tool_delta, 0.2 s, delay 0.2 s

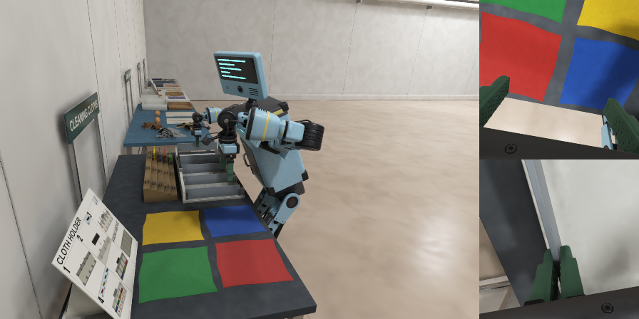R -292 664 2109, 0 100 0, 26 0 -97, 5. L -34 432 1042, 0 100 0, -24 0 97, 110. Base. Camera 743, 1 34 94, 100 -4 0

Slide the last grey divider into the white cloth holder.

R500500508500500500495 L500500500 B500500500
